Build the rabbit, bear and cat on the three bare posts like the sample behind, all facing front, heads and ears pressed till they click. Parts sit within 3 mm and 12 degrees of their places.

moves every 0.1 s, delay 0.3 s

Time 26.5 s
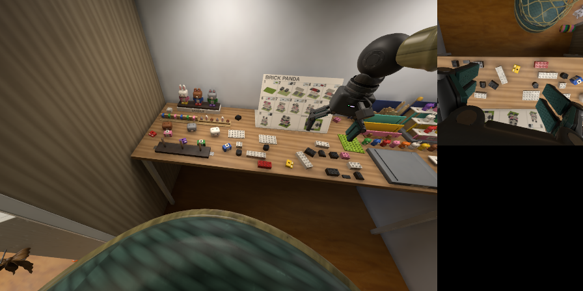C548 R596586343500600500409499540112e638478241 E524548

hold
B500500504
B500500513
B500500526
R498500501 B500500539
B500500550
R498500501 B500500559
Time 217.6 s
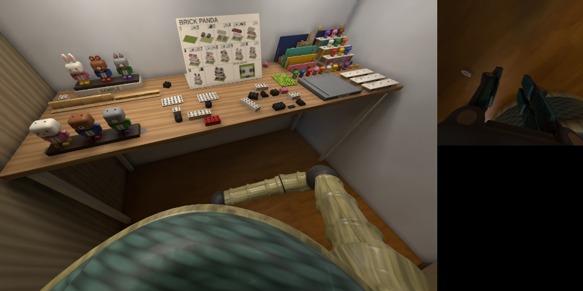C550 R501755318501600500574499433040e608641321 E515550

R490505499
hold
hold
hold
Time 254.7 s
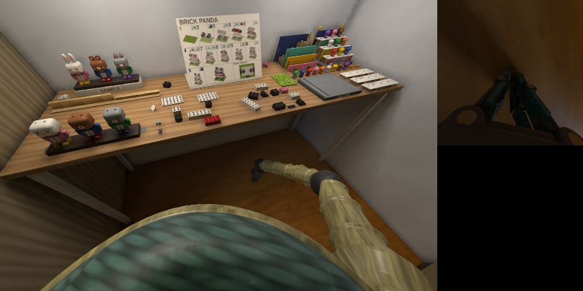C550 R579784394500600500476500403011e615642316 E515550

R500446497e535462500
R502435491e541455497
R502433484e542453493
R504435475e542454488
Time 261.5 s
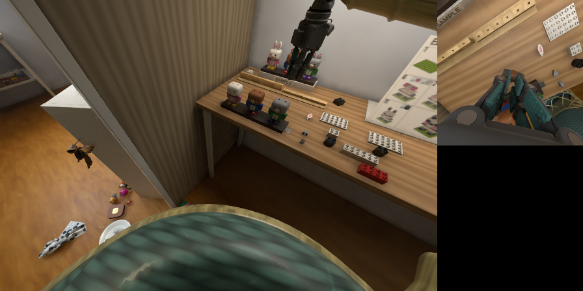C550 R573561388500600500511500401011e650521295 E515550

hold
hold
R499508500
R498518501
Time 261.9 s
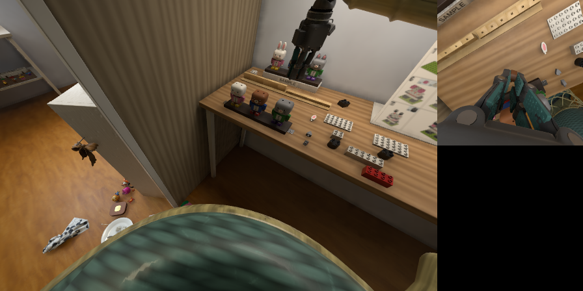C550 R574560388500600501511501401011e650521296 E515550

R496533502500499500500e503513505
R493544502e504519508
R494551503500499500500e504521508
R494550502e504522508
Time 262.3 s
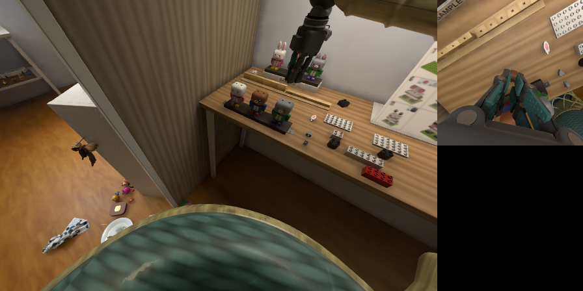C550 R574566389500600501511501401011e650522296 E515550

R496541501500499500500
R498530501
R499517500
R499509500500500500515
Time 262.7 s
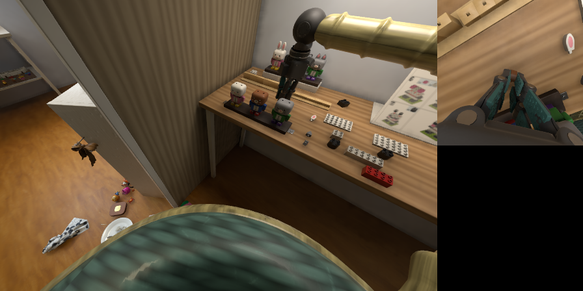C550 R571587389500600500513500401011e651531300 E515550

hold
hold
hold
R500498500
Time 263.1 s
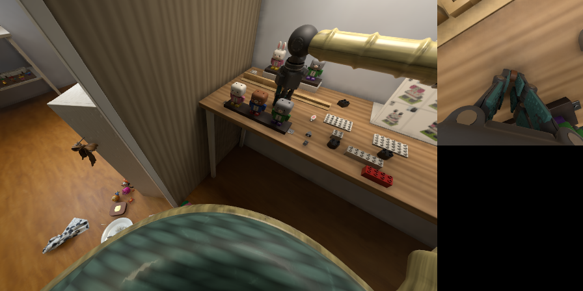C550 R571594390500600500513500401013e652534301 E515550

R500492500
R500484500500501501506e500496498
R502479500500507503500e502496495
R504479500499515505500e505497492
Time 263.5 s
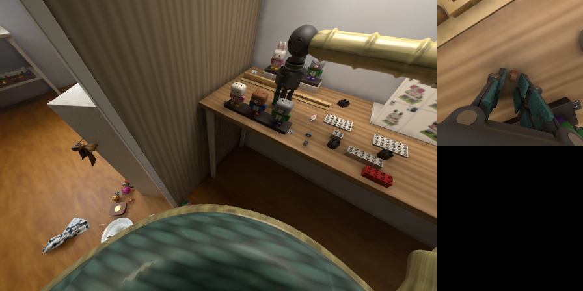C550 R571594390500600500513500401026e652534301 E515550

R505485500497525509500e507499491
R505492500495534512500e511504489
R505496501493538514500e512507489
R504496501491538514500e511507489
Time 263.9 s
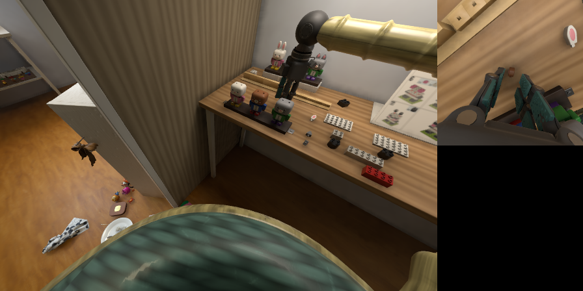C550 R572586390496600500502500400032e653532299 E515550

R504496501488538513500e510506489
R505496501486538513500e511507488
R506497500484537513500e510506489
R505497500482535513500e510507489
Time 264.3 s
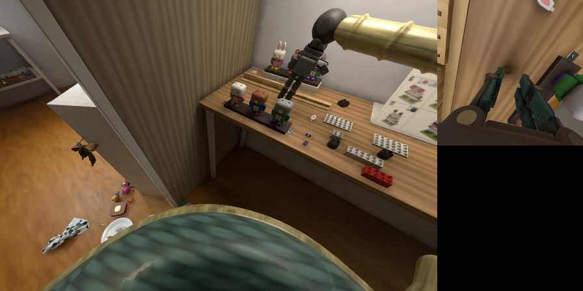C550 R574583390473596496446482417032e657534294 E515550

R505496501480534512500e509507490
R505496501479534512500e508506491
R505496501477533512500e507506492
R506496501475531511500e506506493
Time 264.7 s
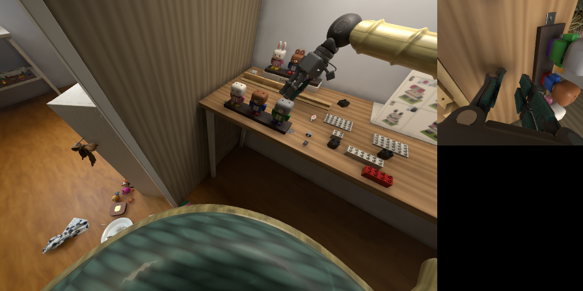C550 R576582390452588493419453465032e662537289 E515550

R505498501473529511500
R505498501471528511500
R506499500470527511500
R505501501469525511500e506508494
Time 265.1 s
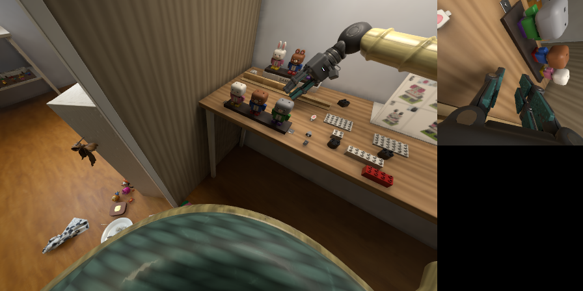C550 R579580391435575491426438524032e665539286 E515550

R504503501467523511500e505511497
R502506501465522510500e503509499
R502507500465519510500e502508500
R501506500467516509500e502508500
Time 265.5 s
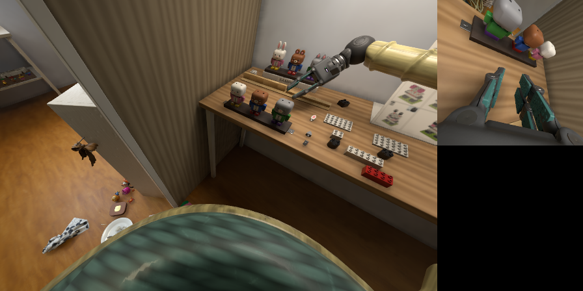C550 R581580391419558489455452575032e667541284 E515550

R501510500476511506500
R500512500487506503500
R500508500495502502500
hold
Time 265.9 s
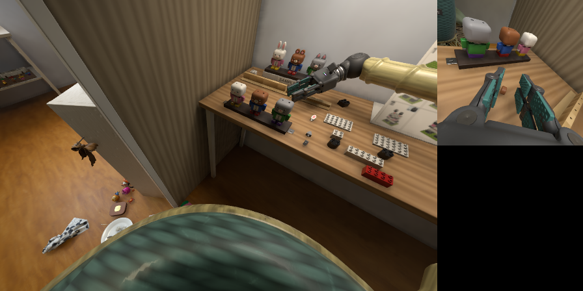C550 R582583391410542487481488598032e668544284 E515550

R499500499500500500500
R499499499
R499500500500500499496
R496504500500501500500
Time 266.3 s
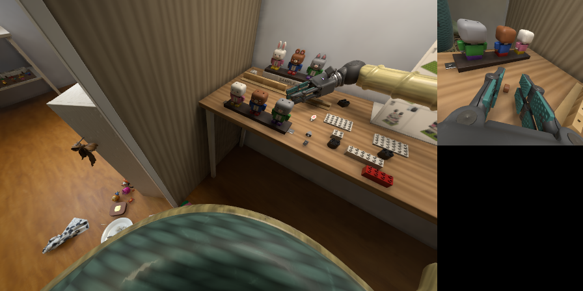C550 R582586392408537487486500599032e668547284 E515550

R492507498
R490509498501501500500
R490509499
R491507498
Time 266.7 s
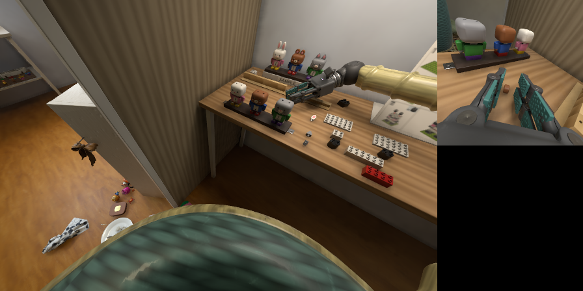C550 R581587391408537488487500599028e668546284 E515550

R494505499500500500472
R497502499
R499501500
hold
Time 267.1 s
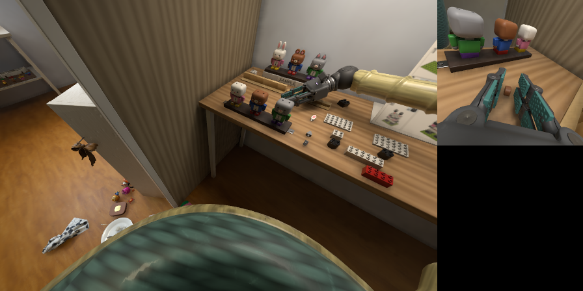C550 R577591390408537489488499599028e668547284 E515550

R499499500
R499492500
R499483499501500500500
R496472497505498498500e500490496
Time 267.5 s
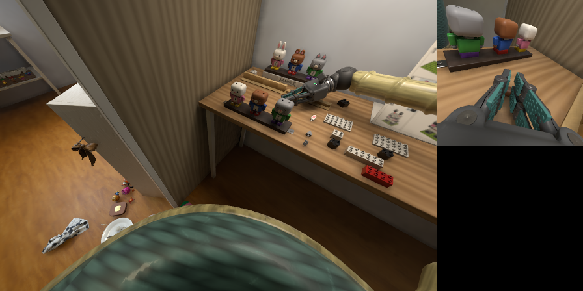C550 R577591390408537489488499599011e668548284 E515550

R492465495511495495500
R489470494521490491500
R488478494529485487500
R488484494532481486500e494481499
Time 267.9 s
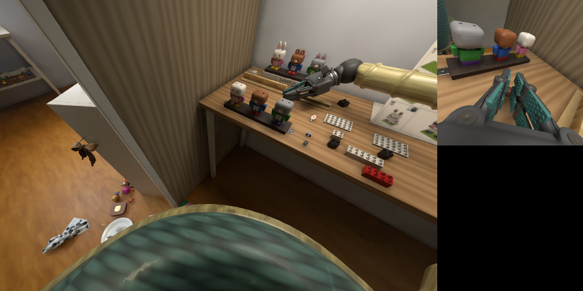C550 R576583390409539489486494599011e668545283 E515550

R487486493532478485500e493483501
R486488492530476485500e492482502
R485489492528475485500e490479503
R485490492527473484500e489480505
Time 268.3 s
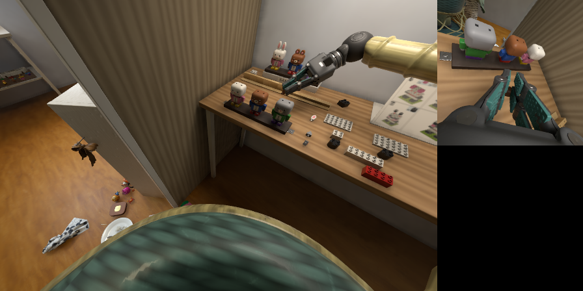C550 R571573387420560490460459582011e666536282 E515550

R485489492525471484500e488481506
R486489491522470484500e486481508
R486489491520469484500e484480509
R485489492518467483500e482479510
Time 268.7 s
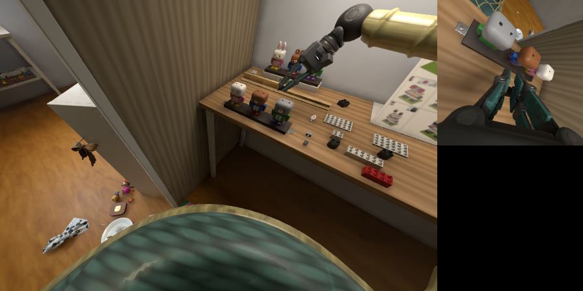C550 R565569383440580493424446537011e662528284 E515550

R485489492516466483500e481481512
R485489492513465483500e480481512
R486489491511465483500e478480513
R484488491508465483500e476480513
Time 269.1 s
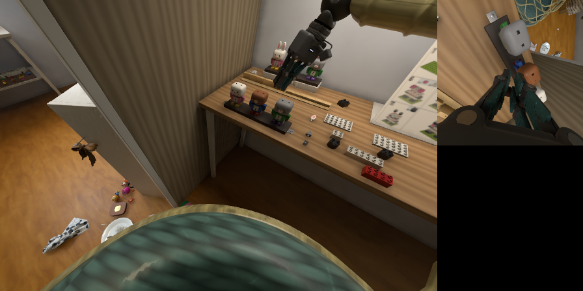C550 R559564380465593496408464481011e655519287 E515550

R483489491506466483500e476482514
R484493491503476487500
R487497492501488493500
R493499495500495498500
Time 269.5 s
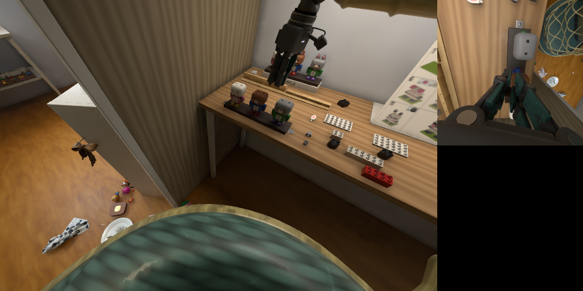C550 R552559376491600499427492433011e646511293 E515550

R497500499
hold
hold
R499505497
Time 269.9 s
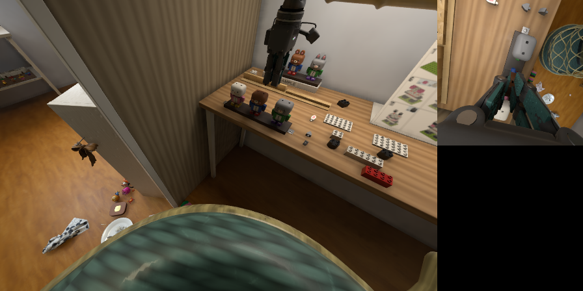C550 R548558373500600500440500420011e640507296 E515550

R498510493501501500500
R498513492
R499514493500501501500
R499513496500501501500e505508501
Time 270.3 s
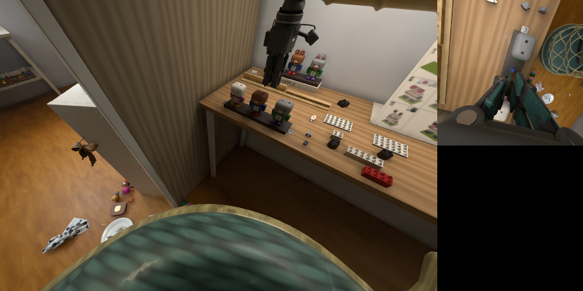C550 R548560372500600500439500421011e640507296 E515550

R499511499
R499510500
R499509500
R499509500
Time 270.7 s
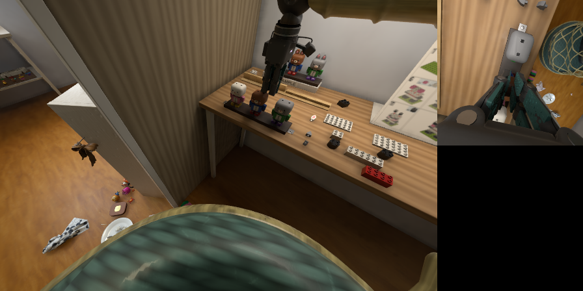C550 R547565370499600501438500421011e642509295 E515550

hold
R498505501
R498502501
R498501500
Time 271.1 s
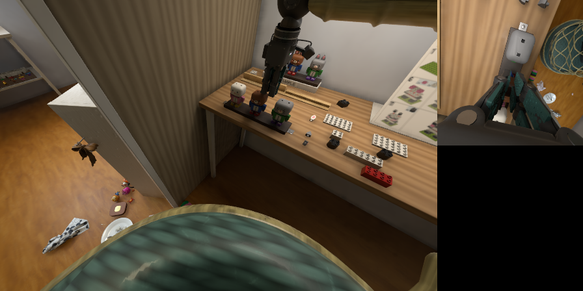C550 R547566370499600502438501422011e643510295 E515550

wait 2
R499500500
R499499500500500500511
R499498500
R500498500
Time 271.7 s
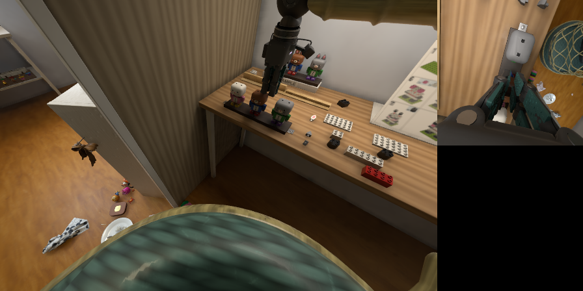C550 R547566370499600501438501422011e642509295 E515550

hold
R501499500
R500492500
R503485500499501500516e500498498
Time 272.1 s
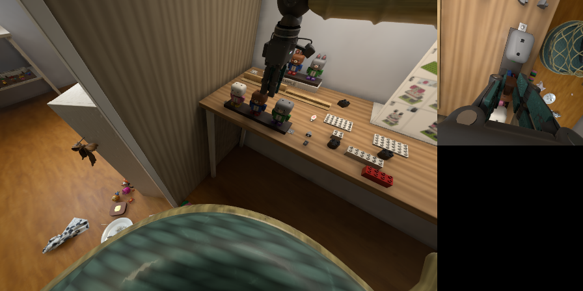C550 R547565370499600501438501422022e642509295 E515550

R518482501497506502500e509503492
R535487503493513505500e518508485
R543495503488523509500e521513485
R540504503482530510500e520517489
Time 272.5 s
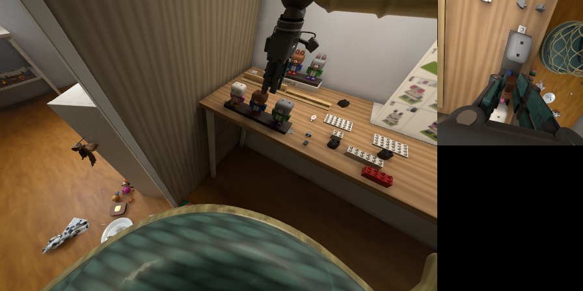C550 R548562370499600501438500422022e642508294 E515550

R538510504478534509500e517519493
R539511503476534508500e515518494
R540511502474533505500e513516495
R539510502473532503500e510515499
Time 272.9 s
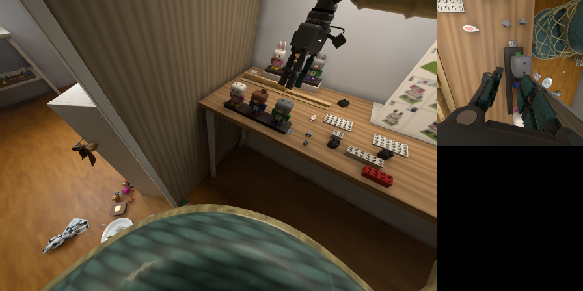C550 R564559371486598486418480447038e651513289 E515550

R538511503471530501500e507515502
R538512503469528500500e504514505
R537516503467526498500e501513508
R534520503466524496500e500515511
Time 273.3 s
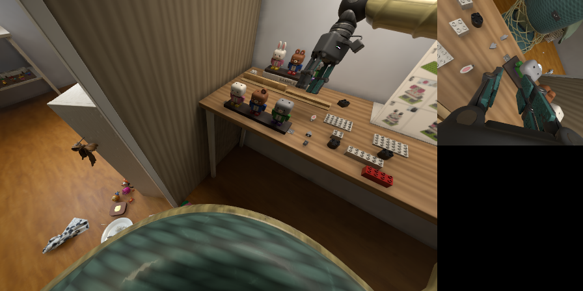C550 R584565373461583460408463512038e656521287 E515550

R529527502469519495500e500519513
R524533502474514495500
R514530501484508497500
R505521500494503499500
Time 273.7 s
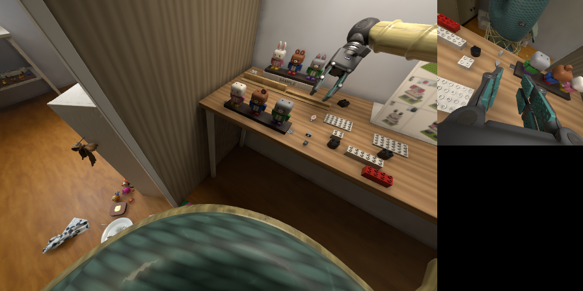C550 R598571374446563444419480555038e658527290 E515550

R501510500
R500503500
R499500500
R498500500
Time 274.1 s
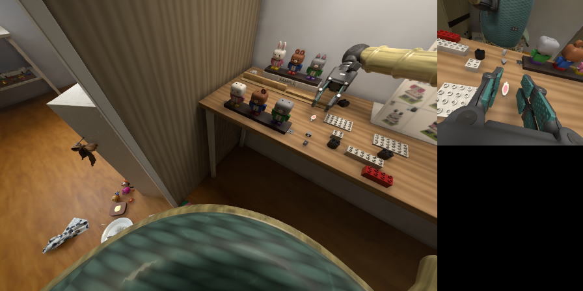C550 R605583374440549437428500569038e658533293 E515550

hold
hold
R499499500
hold
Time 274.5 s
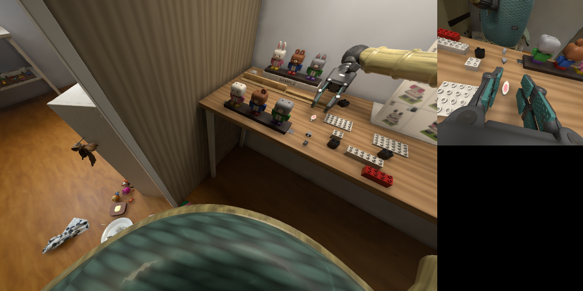C550 R605584375440550437427500569038e658534294 E515550

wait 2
R497505496500500500492
R494510493500501500500
R493513491
R493513491
R494511493
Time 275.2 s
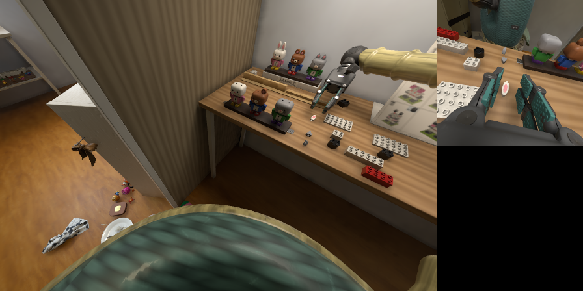C550 R604586374440550437427500569030e658534293 E515550

R496507495500500500477e504505497
R498503497
R499501499
hold
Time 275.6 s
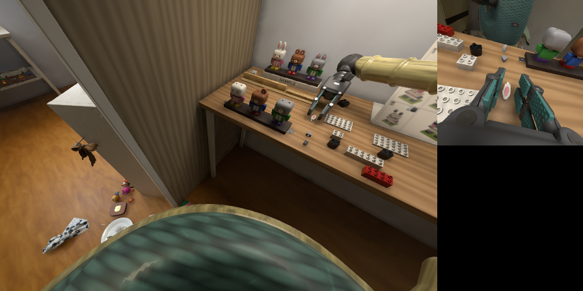C550 R601591370440550438428500569027e660535291 E515550

R499499500
R499493500
R498482500
R491467501501500499500
R481456503504500497500e492477498
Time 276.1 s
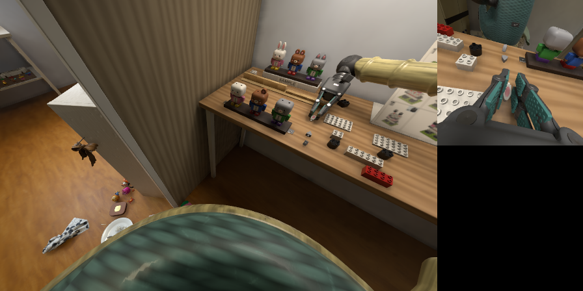C550 R601591370440550437428500569016e660536291 E515550

R466456506512500490500e487466496
R455463509520500483500e481455494
R447471510525499478500e476449493
R444478511528499476500e470446492
